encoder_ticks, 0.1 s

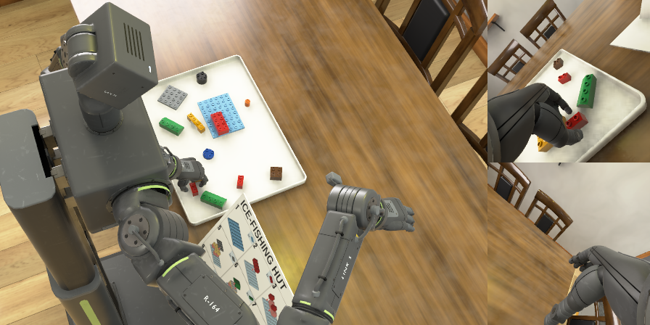R joints 123 74 -112 121 75 -69 50, 490 -297 1196, 0 0 -100, 100 0 0, 81, tips 13 -10 103, 18 89 104, 3 90 105, -11 90 102, -24 88 86. L joints -17 35 -57 120 -33 -67 73, 235 101 789, 0 0 -100, -100 2 0, 17, tips 13 -18 105, 13 -60 105, 6 -36 62, -9 -34 56, -18 -33 50. Torso joints 835. Base. Camera 21 -676 2377, 20 44 -88, 93 -36 3
3446,2888,777,3424,2903,1265,2619,81,13,-10,103,18,89,104,3,90,105,-11,90,102,-24,88,86,1855,2451,1397,3414,1676,1289,2875,17,13,-18,105,13,-60,105,6,-36,62,-9,-34,56,-18,-33,50,835,0,0,2048

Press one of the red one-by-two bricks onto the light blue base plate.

3446,2888,777,3425,2902,1264,2620,81,13,-10,103,18,89,104,3,90,105,-11,90,102,-24,88,86,1856,2449,1397,3402,1674,1299,2878,18,13,-18,104,13,-60,105,6,-36,63,-9,-34,56,-18,-33,51,835,0,0,2048
